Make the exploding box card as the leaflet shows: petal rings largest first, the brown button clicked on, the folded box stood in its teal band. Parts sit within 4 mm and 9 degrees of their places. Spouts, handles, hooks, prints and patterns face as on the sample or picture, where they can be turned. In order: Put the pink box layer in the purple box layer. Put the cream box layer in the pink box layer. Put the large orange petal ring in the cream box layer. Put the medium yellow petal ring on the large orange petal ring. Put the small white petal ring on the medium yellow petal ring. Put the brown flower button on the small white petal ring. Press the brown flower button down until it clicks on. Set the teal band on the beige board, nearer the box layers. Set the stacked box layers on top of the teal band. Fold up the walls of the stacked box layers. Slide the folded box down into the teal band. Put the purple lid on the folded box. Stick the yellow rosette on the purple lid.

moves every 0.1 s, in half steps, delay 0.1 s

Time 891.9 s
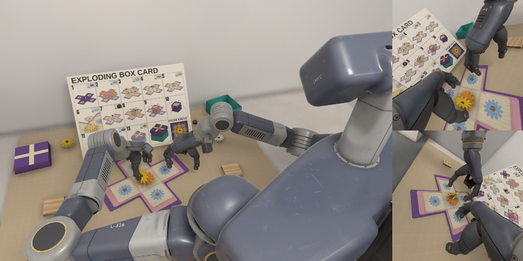C540 R492687428500600500401500517072t515503624i524590625m507590625r490541566l479539559e590665432 L459686423516599497481500402066t515493624i524412626m506413625r490460566l478461559e439633322

L491496490498472478500t500499500m500501500r499500500l501500500
L493496489499474480500t500501500i500501500r500500501
L493498489500472479500t500501500r500500501l500500501
L493496491502472479500
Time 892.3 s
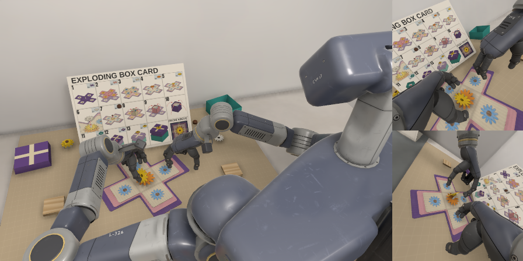C540 R492687428500600500401500517072t515503624i524590625m507590625r490541566l479539559e590665432 L457685421532595501502500400065t515493624i524413626m506414625r490460566l479461559e440635318

L493496489502472479500
L495498489502472479500
L495498489505472480500e509512471
L495496489507472479500e510512468
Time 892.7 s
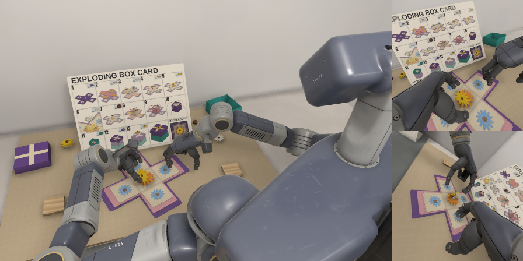C540 R492687428500600500401500517072t515503624i524590625m507590625r490541566l479539559e590665432 L456684420546588511524500403065t515493624i524413626m506414625r490460566l479461560e442639311

L495496489507474479500e512516468
L495498489507474479500
L495500489509472481500
L497504490511472480500i500499500
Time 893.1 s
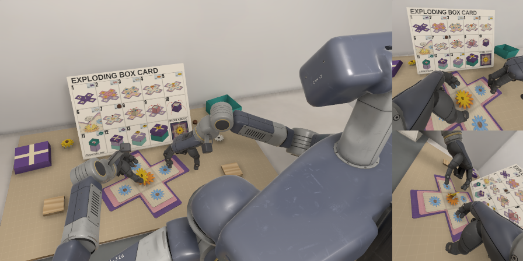C540 R492687428500600500401500517072t515503624i524590625m507590625r490541566l479539559e590665432 L455684418555580524541500409065t515493624i524413626m506414625r490460566l479461560e445642304

L500510492512472482500t500499500i500500499m500501500r500500499l500500499
L500514494512472482500i500502500r500500499l501500500
L503516495512472482500t500498500i499500500l500500499e522524473
L503516495514472484500t500499500i500501500r500500501l500500501e522522475
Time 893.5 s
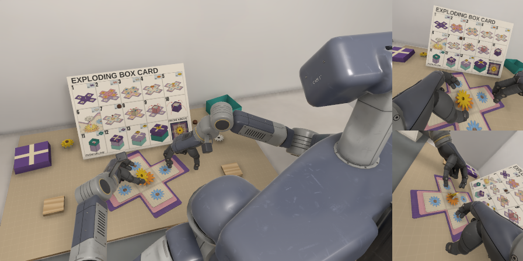C540 R492687428500600500401500517072t515503624i524590625m507590625r490541566l479539559e590665432 L454686417558567545562500421064t515493624i524414625m506415625r490460566l479461559e450649296

L505514495515474486500e525526479
L505512496513476488500
L503510497510482491500
L503508497507488494500l501500500
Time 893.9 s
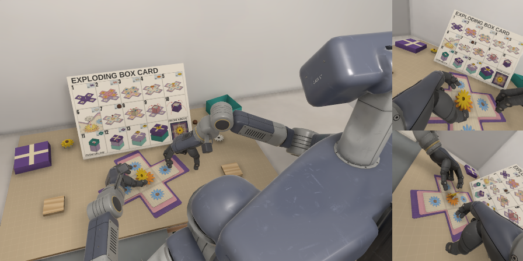C540 R492687428500600500401500517072t515503624i524590625m507590625r490541566l479539559e590665432 L454689417555556562575500434062t515492624i524414625m506415625r490460567l478461560e455654291

L504504499503494497500
L502500499502496499500
hold
hold
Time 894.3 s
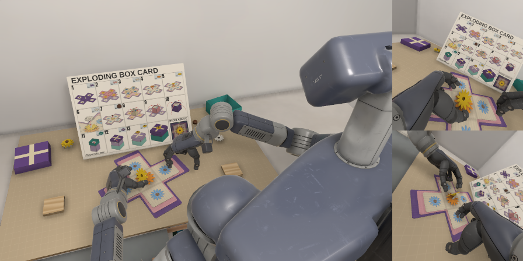C540 R492687428500600500401500517072t515503624i524590625m507590625r490541566l479539559e590665432 L454690417553553567579500438062t515492624i524414625m506415625r490460567l479461560e458657289

hold
hold
hold
L507504504502500499500
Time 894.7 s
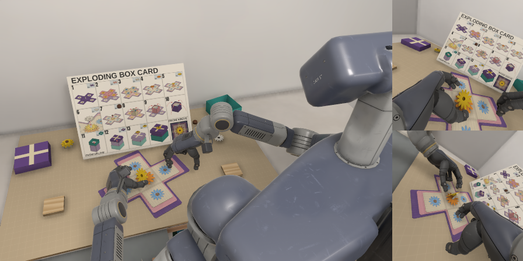C540 R492687428500600500401500517072t515503624i524590625m507590625r490541566l479539559e590665432 L454690417553553566579500438062t515492624i524414625m506415625r490460567l479461560e458658289

L513508509
L514510513503498497500
L514510513
L513510511502498499500
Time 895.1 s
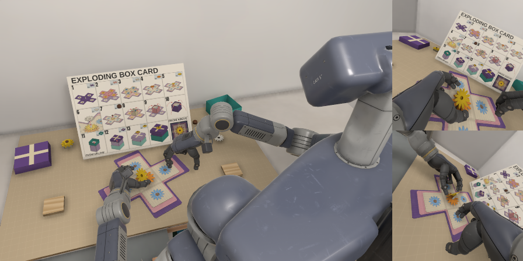C540 R492687428500600500401500517072t515503624i524590625m507590625r490541566l479539559e590665432 L456691419553551568579500439062t515492624i524414625m506415625r490460567l479461560e459660291

L511508509502498499500
L507504504
L504500501
hold
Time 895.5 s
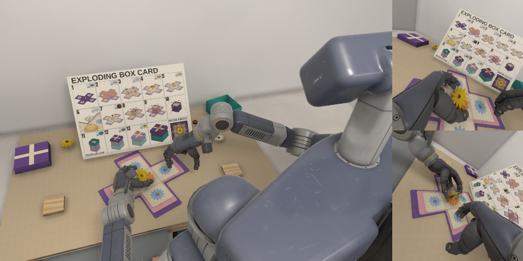C540 R492687428500600500401500517072t515503624i524590625m507590625r490541566l479539559e590665432 L458693421552550569580500440062t515492624i524414625m506415625r490460567l479461560e461664292

Lt500496500i500505500m500504500
Lt500495500i500506500m500505500
Lt500495500m500505500
Lt500496500i500504500m500504500
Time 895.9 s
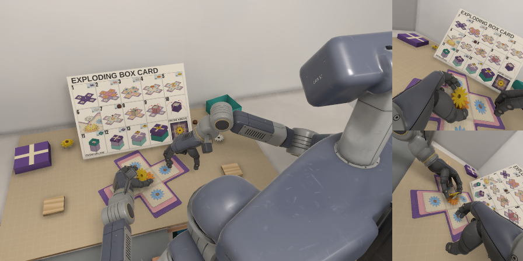C540 R492687428500600500401500517072t515503624i524590625m507590625r490541566l479539559e590665432 L458693421552550569580500440054t515488624i524419625m506419625r490460567l479461560e461664292

Lt500499500i500501500m500501500r500500499l500500499
Li500501500
Lt500499500m500501500
Lt500499500r500500499
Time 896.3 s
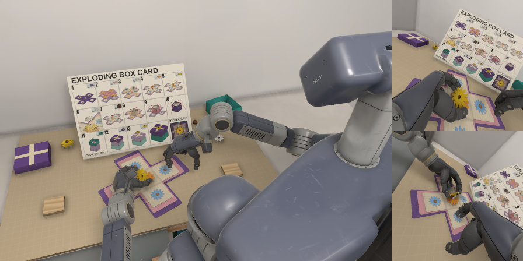C540 R492687428500600500401500517072t515503624i524590625m507590625r490541566l479539559e590665432 L458693421552550569580500440050t515486624i524421625m506421625r490460566l479461559e461664292

Lt500498500r500500501
Li500501500r500499500
Lr500500501
hold
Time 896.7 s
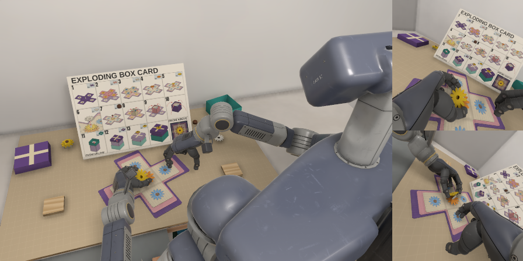C540 R492687428500600500401500517072t515503624i524590625m507590625r490541566l479539559e590665432 L458693421552550569580500440048t515485624i524422625m506422625r490460566l479461559e461664292

hold
hold
hold
hold
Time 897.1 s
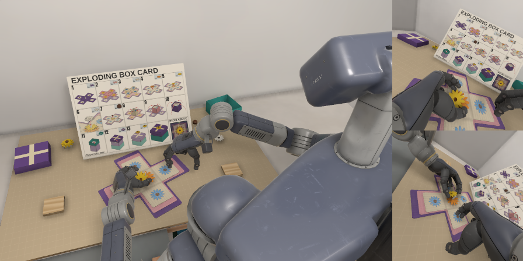C540 R492687428500600500401500517072t515503624i524590625m507590625r490541566l479539559e590665432 L458693421552550569580500440047t515485624i524422625m506422625r490460566l479461559e461664292

hold
hold
hold
L501498498t500499500m500501500
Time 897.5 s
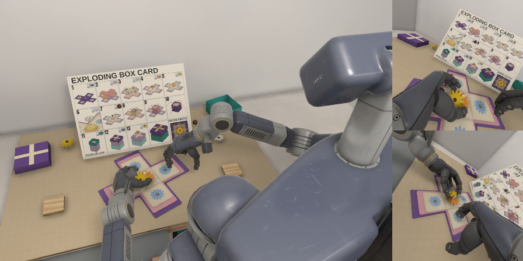C540 R492687428500600500401500517072t515503624i524590625m507590625r490541566l479539559e590665432 L458693421552550569580500440047t515485624i524422625m506422625r490460566l479461559e461664292

L501496498r500500499
hold
Lt500499500i500501500
Lr500500499
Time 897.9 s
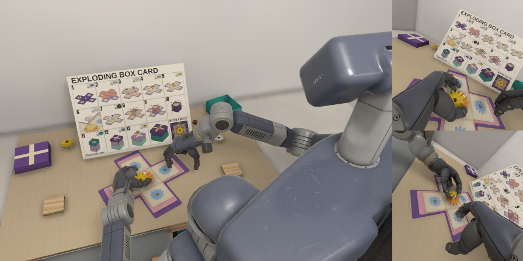C540 R492687428500600500401500517072t515503624i524590625m507590625r490541566l479539559e590665432 L457693421552550569580500440046t515484624i524422625m506423625r490460566l479461559e461664292

Li500499500r500500501
Lt500499500i500500501m500501500r500499500
Lt500502500i500498500m500498500r500499500
Lt500506500i500495500m500494500
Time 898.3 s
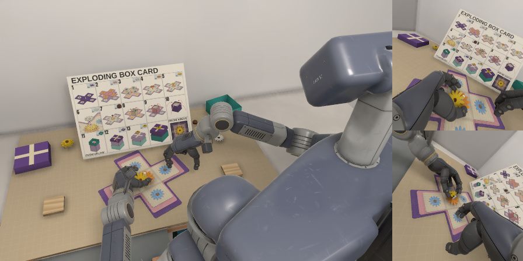C540 R492687428500600500401500517072t515503624i524590625m507590625r490541566l479539559e590665432 L457693421552550569580500440046t515483624i524422626m506423625r490460566l479461559e461664292

Lt500509500i500492500m500491500r500500501
Lt500508500i500493500
hold
hold
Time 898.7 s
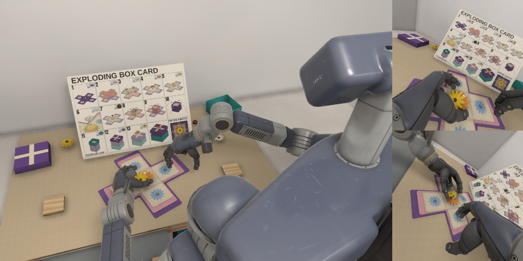C540 R492687428500600500401500517072t515503624i524590625m507590625r490541566l479539559e590665432 L457693421552550569580500440061t515491624i524415626m506415625r490459566l479461559e461664292

hold
hold
L504496499497500503500
L501494498490500509500
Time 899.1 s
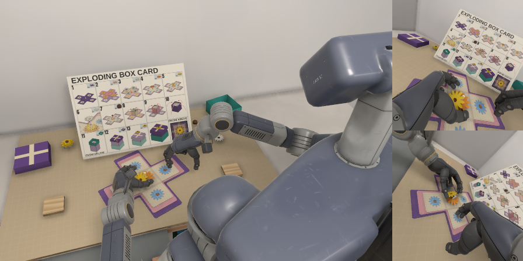C540 R492687428500600500401500517072t515503624i524590625m507590625r490541566l479539559e590665432 L457693421552550569580500440064t515493624i524413626m506414625r490459566l479461559e461664292

L501492498481500514500e495504514
L503492497474500518500
L501490496471500523500
L501488496471500523500
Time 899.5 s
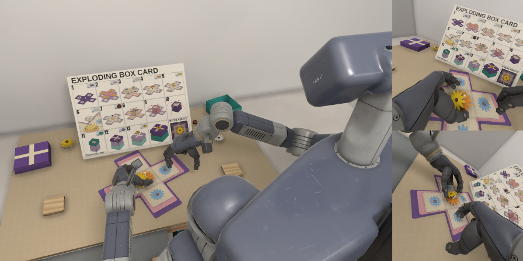C540 R492687428500600500401500517072t515503624i524590625m507590625r490541566l479539559e590665432 L457692420546566560580499439064t515493624i524413626m506414625r490459566l479461559e461665294

L503490495472496520500
L503494495472490520500
L502496493476486517500
L500496494479484514500
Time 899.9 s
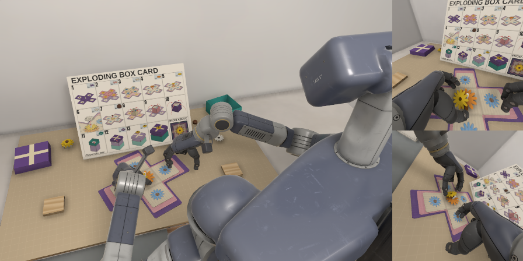C540 R492687428500600500401500517072t515503624i524590625m507590625r490541566l479539559e590665432 L456691419532583546583500444064t515493624i524413626m506414625r490459566l479461559e456663301

L501498496482486511500
L503498497488490508500
L503500497493494504500
L501500498497496503500
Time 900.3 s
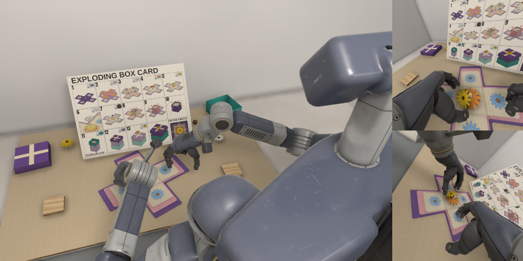C540 R492687428500600500401500517072t515503624i524590625m507590625r490541566l479539559e590665432 L456691417522590538588500452064t515493624i524413626m506414625r490459566l479461559e453662308

L502498499
L504498499498500501500
hold
hold
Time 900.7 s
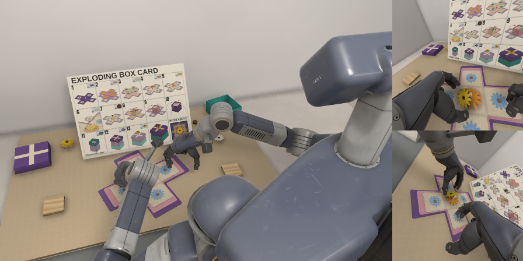C540 R492687428500600500401500517072t515503624i524590625m507590625r490541566l479539559e590665432 L456691417520591537588500453064t515493624i524413626m506414625r490459566l479461559e453662310

hold
Le487480499
Le473456499
Le468442503
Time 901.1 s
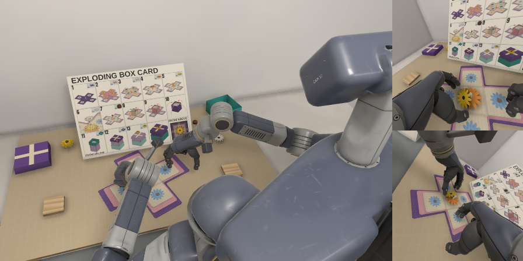C540 R492687428500600500401500517072t515503624i524590625m507590625r490541566l479539559e590665432 L456691417520591537588500453064t515493624i524413626m506414625r490459566l479461559e452660310

Le468438505
Le469436509
Le474438509
Le484458509
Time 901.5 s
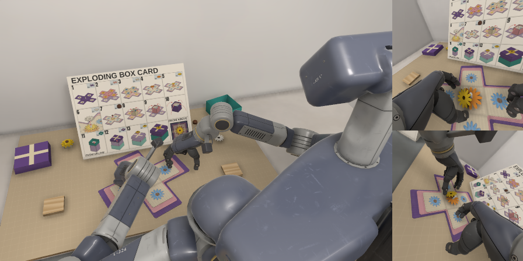C540 R492687428500600500401500517072t515503624i524590625m507590625r490541566l479539559e590665432 L456692417520591537588500453064t515493624i524413626m506414625r490459566l479461559e445647310

hold
hold
L502500499503498497500t500498500i500501500m500501500
L502502499507492496500i500501500r500500499
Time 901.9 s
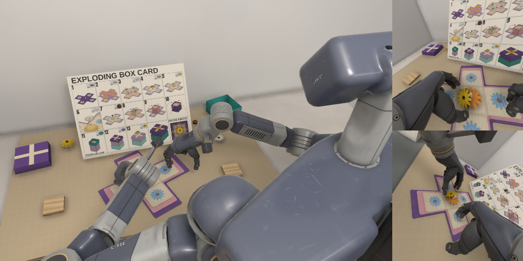C540 R492687428500600500401500517072t515503624i524590625m507590625r490541566l479539559e590665432 L456692417520590537588500453064t515493624i524413626m506414625r490459566l479461559e443642311

L503504497512486492500t500498500
L505504496516482489500i500501500
L503506497518480489500i500501500
L503506497518480491500
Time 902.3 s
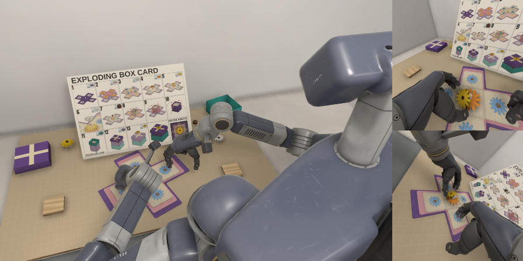C540 R492687428500600500401500517072t515503624i524590625m507590625r490541566l479539559e590665432 L456692417522586547592498461061t515491624i524414626m506415625r490459566l479461559e446649308

L503506497517484493500e524538483
L505506496513488494500
L505508503509490495500
L506512507
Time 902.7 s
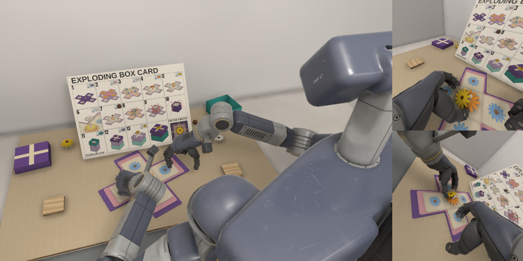C540 R492687428500600500401500517072t515503624i524590625m507590625r490541566l479539559e590665432 L456694417520577560596496473061t515491624i524415626m506415625r490459566l479461559e451657304

L504512507
L504506505
hold
hold
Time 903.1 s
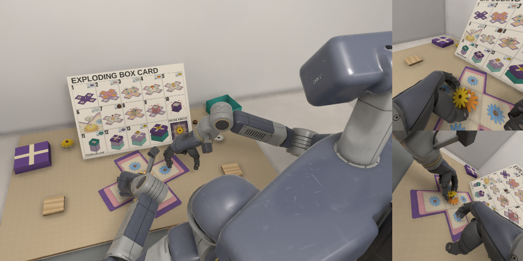C540 R492687428500600500401500517072t515503624i524590625m507590625r490541566l479539559e590665432 L457696419520577561597496475061t515491624i524415626m506415625r490459566l479461559e453660305

L504500499
Lt500496500i500504500m500504500
Lt500495500i500505500m500505500
L502498499m500505500
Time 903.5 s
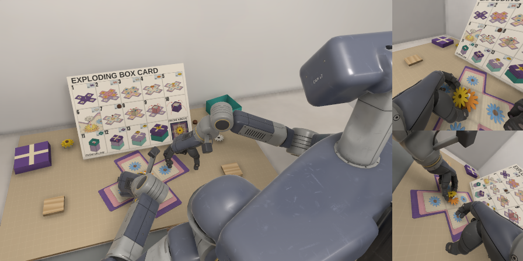C540 R492687428500600500401500517072t515503624i524590625m507590625r490541566l479539559e590665432 L457696419520577561597496475057t515489624i524417626m506417625r490459566l479461559e453661305

Lt500499500i500501500m500501500
Lt500499500m500501500
Li500501500
hold
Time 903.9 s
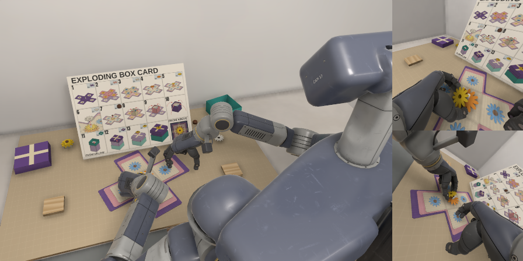C540 R492687428500600500401500517072t515503624i524590625m507590625r490541566l479539559e590665432 L457696419520577561597496475052t515486624i524419626m506420625r490459566l479461559e453661305

Lt500498500i500502500m500502500
Li500501500m500501500
Lt499500500
Lt500499500i500501500
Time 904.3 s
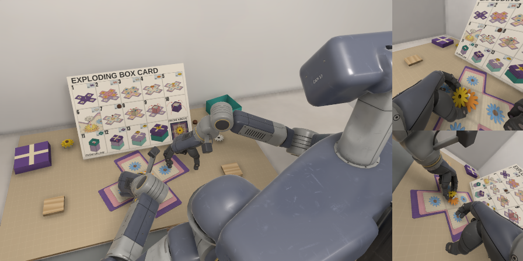C540 R492687428500600500401500517072t515503624i524590625m507590625r490541566l479539559e590665432 L457696419520577561597496475049t515485624i524421626m506421625r490459566l479461559e453661305

Lm500501500r500500499
Ll500500499
hold
Li500501500
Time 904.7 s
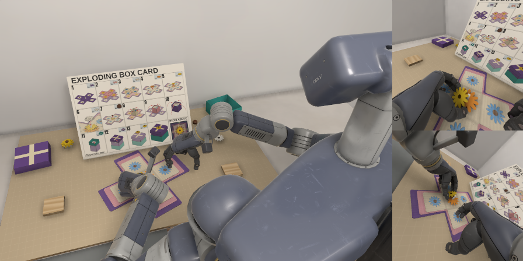C540 R492687428500600500401500517072t515503624i524590625m507590625r490541566l479539559e590665432 L457696419520577561597496475049t515485625i524421626m506422625r490460565l479461559e453661305

L502498499t500498500
L501494498498500501500
L501488498492502502500
L502484499483508507500i500501500
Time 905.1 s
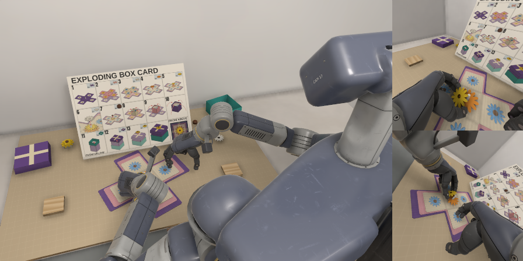C540 R492687428500600500401500517072t515503624i524590625m507590625r490541566l479539559e590665432 L457696419519578560597495475048t515484625i524421626m506422625r490460565l479461558e453660305

L503482503476512511500
L504482507470514512500m500501500e460442557
L505480509468514513500i500501500e464440564
L506480507469514515500e472442566
